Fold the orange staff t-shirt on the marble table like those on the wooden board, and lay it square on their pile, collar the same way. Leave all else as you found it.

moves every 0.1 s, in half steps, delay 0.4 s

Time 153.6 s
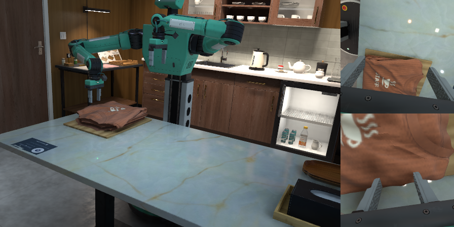C516 R394614678500600500451500413056e346544757 L484547645500600500451500413110e573500616

R502516502
R500510500
hold
hold
hold
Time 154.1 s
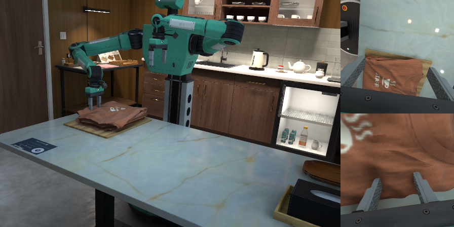C516 R394623678500600500451500413056e347547756 L484547645500600500451500413110e573500616

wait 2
R502488502
R502474502
R502460502e496480496
R502450502
R504438502
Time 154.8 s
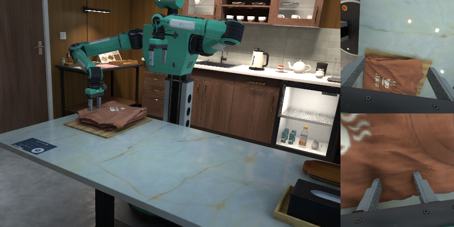C516 R394623678500600500451500413056e347547756 L484547645500600500451500413110e573500616

R508432501500500500540
R518420500500500500540
R528414501500500500540
R540408499500500500524
R550406500
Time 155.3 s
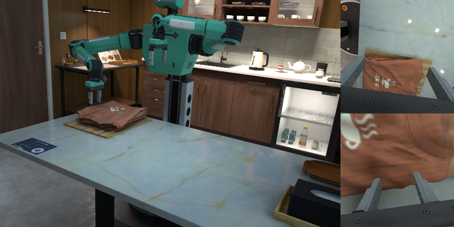C516 R395610678500600500451500413064e346542757 L484547645500600500451500413110e573500616

R559404501e504466451
R561406501
R556410499
R548418500
R534428502
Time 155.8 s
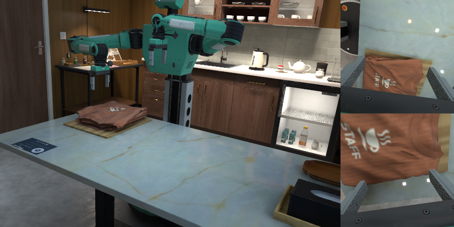C516 R405586678500600499451499413110e346534749 L484547645500600500451500413110e573500616

R523444503
R512466503
hold
hold
R502500502
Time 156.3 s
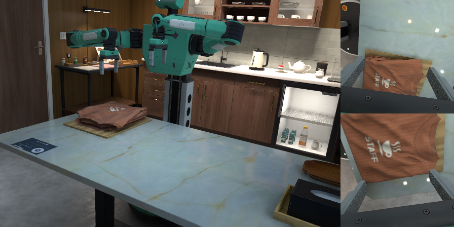C516 R416565678500600500451500413110e348526739 L484547645500600500451500413110e573500616

hold
hold
hold
hold
hold
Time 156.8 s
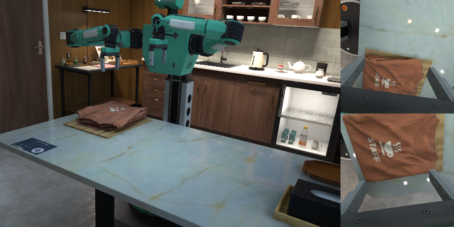C516 R416564678500600500451500413110e348526738 L484547645500600500451500413110e573500616

hold
hold
hold
hold
hold
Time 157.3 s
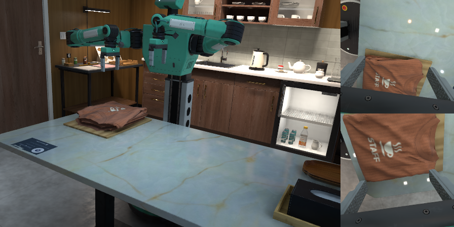C516 R417564678500600500451500413110e348526738 L484547645500600500451500413110e573500616

done
